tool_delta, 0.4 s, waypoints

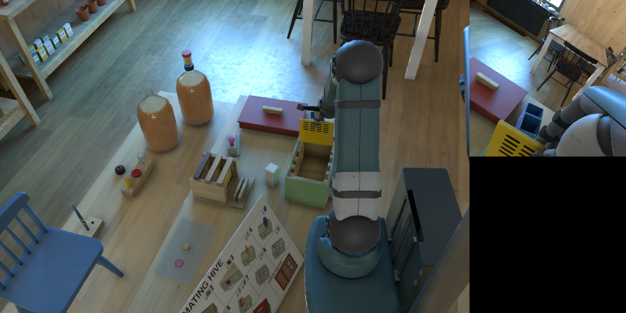R 199 991 1044, -20 97 11, 33 -3 94, 1, tips 15 39 125, 21 55 126, 5 56 125. Base. Camera 2065, -6 74 67, 100 8 0

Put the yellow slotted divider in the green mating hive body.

R491500518499500501499t501514495i499490496m500495497 B500500500
